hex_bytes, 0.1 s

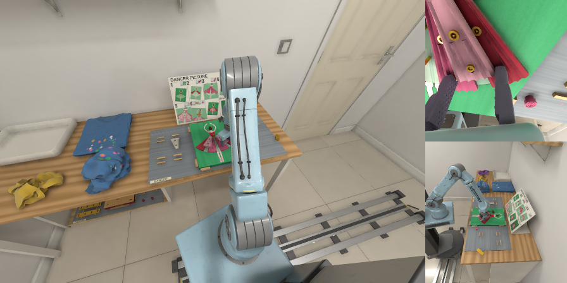R 95 615 590, 0 100 -1, 71 0 70, 51. Base. Camera 665, 0 73 68, 100 0 0

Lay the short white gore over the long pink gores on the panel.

7FF81278D80080080022E800800800
